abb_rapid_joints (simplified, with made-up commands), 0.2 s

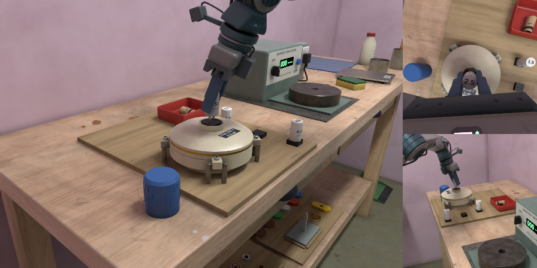R joints 32 50 76 95 -67 64 -124, 635 142 134, 34 2 -94, 5 -100 0, 26. Torso joints 496. Camera 393 718 334, 38 -84 -39, -91 -42 2
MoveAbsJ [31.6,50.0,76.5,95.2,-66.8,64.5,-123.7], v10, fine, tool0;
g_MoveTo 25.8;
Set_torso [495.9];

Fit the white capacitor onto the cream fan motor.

MoveAbsJ [31.5,50.1,76.3,95.3,-67.0,64.2,-123.6], v10, fine, tool0;
g_MoveTo 16.1;
